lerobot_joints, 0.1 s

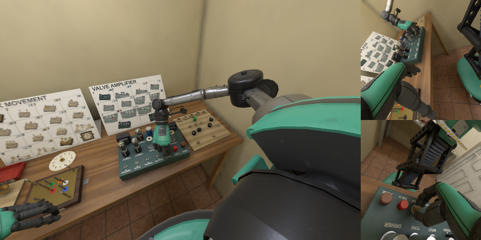R joints 82 49 -106 88 120 -82 -118, 376 -202 84, 0 1 -100, -85 52 0, 16, tips 15 31 124, 23 62 125, 6 62 125, -10 40 66, -22 39 60. L joints 100 92 -116 128 108 -50 -52, 316 243 163, 0 0 -100, -26 97 0, 96, tips 15 12 123, 21 -106 124, 4 -106 125, -13 -107 122, -28 -104 102. Torso joints 385. Base. Head -37 42. Camera 74 -50 590, 58 -45 -68, -60 -80 1
{"right_j1.pos": 81.9, "right_j2.pos": 48.6, "right_j3.pos": -105.7, "right_j4.pos": 87.7, "right_j5.pos": 120.1, "right_j6.pos": -81.7, "right_j7.pos": -117.7, "right_grip.pos": 17, "right_thumb_x.pos": 15.2, "right_thumb_y.pos": 31.3, "right_thumb_z.pos": 124.4, "right_index_x.pos": 23.3, "right_index_y.pos": 62.3, "right_index_z.pos": 125.4, "right_middle_x.pos": 5.8, "right_middle_y.pos": 62.2, "right_middle_z.pos": 125.4, "right_ring_x.pos": -9.9, "right_ring_y.pos": 39.9, "right_ring_z.pos": 65.9, "right_little_x.pos": -21.6, "right_little_y.pos": 39.0, "right_little_z.pos": 59.9, "left_j1.pos": 99.8, "left_j2.pos": 92.4, "left_j3.pos": -116.1, "left_j4.pos": 127.7, "left_j5.pos": 108.3, "left_j6.pos": -50.0, "left_j7.pos": -52.2, "left_grip.pos": 100, "left_thumb_x.pos": 15.1, "left_thumb_y.pos": 12.0, "left_thumb_z.pos": 123.1, "left_index_x.pos": 21.1, "left_index_y.pos": -105.7, "left_index_z.pos": 124.2, "left_middle_x.pos": 4.0, "left_middle_y.pos": -106.2, "left_middle_z.pos": 125.3, "left_ring_x.pos": -12.5, "left_ring_y.pos": -106.9, "left_ring_z.pos": 121.5, "left_little_x.pos": -28.1, "left_little_y.pos": -104.4, "left_little_z.pos": 102.2, "t1.pos": 385.0, "forward.pos": 0.0, "left.pos": 0.0, "turn_left.pos": 0.0, "pan.pos": -36.9, "tilt.pos": 42.0}

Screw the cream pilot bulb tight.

{"right_j1.pos": 84.9, "right_j2.pos": 40.4, "right_j3.pos": -109.4, "right_j4.pos": 85.4, "right_j5.pos": 113.8, "right_j6.pos": -92.2, "right_j7.pos": -135.7, "right_grip.pos": 17, "right_thumb_x.pos": 15.2, "right_thumb_y.pos": 31.4, "right_thumb_z.pos": 124.4, "right_index_x.pos": 23.3, "right_index_y.pos": 62.4, "right_index_z.pos": 125.4, "right_middle_x.pos": 5.8, "right_middle_y.pos": 61.7, "right_middle_z.pos": 125.0, "right_ring_x.pos": -9.9, "right_ring_y.pos": 40.0, "right_ring_z.pos": 66.0, "right_little_x.pos": -21.4, "right_little_y.pos": 39.0, "right_little_z.pos": 60.0, "left_j1.pos": 100.0, "left_j2.pos": 92.6, "left_j3.pos": -115.9, "left_j4.pos": 127.8, "left_j5.pos": 108.4, "left_j6.pos": -50.3, "left_j7.pos": -52.1, "left_grip.pos": 100, "left_thumb_x.pos": 15.1, "left_thumb_y.pos": 12.0, "left_thumb_z.pos": 123.1, "left_index_x.pos": 21.1, "left_index_y.pos": -105.7, "left_index_z.pos": 124.2, "left_middle_x.pos": 4.0, "left_middle_y.pos": -106.2, "left_middle_z.pos": 125.3, "left_ring_x.pos": -12.5, "left_ring_y.pos": -106.9, "left_ring_z.pos": 121.5, "left_little_x.pos": -28.1, "left_little_y.pos": -104.4, "left_little_z.pos": 102.2, "t1.pos": 383.2, "forward.pos": -0.1, "left.pos": 0.0, "turn_left.pos": 0.0, "pan.pos": -36.9, "tilt.pos": 42.0}
